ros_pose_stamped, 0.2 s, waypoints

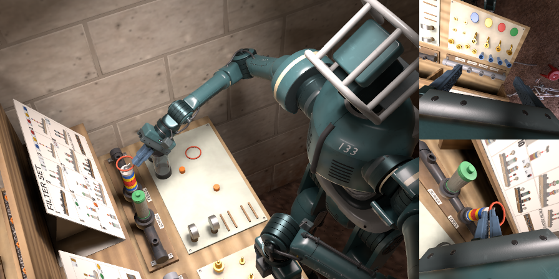R 511 -402 224, 80 3 -60, 59 -26 76, 4. L 406 199 413, 0 0 -100, 0 100 0, 110. Base. Camera 721 586 1530, -27 -57 -78, -88 48 -5
right_pose: {position: {x: 0.5111, y: -0.4017, z: 0.2245}, orientation: {x: 0.708, y: 0.549, z: 0.361, w: 0.260}}
right_gripper: {position: 0.0043}
left_pose: {position: {x: 0.4061, y: 0.1990, z: 0.4133}, orientation: {x: 0.000, y: 1.000, z: 0.000, w: 0.000}}
left_gripper: {position: 0.1100}
base: {forward: 0.0000, left: 0.0000, turn_left: 0.000}

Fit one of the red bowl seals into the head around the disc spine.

right_pose: {position: {x: 0.5111, y: -0.4022, z: 0.2139}, orientation: {x: 0.709, y: 0.548, z: 0.362, w: 0.257}}
right_gripper: {position: 0.0059}
left_pose: {position: {x: 0.4061, y: 0.1989, z: 0.4133}, orientation: {x: 0.000, y: 1.000, z: 0.000, w: 0.000}}
base: {forward: 0.0001, left: -0.0001, turn_left: 0.000}
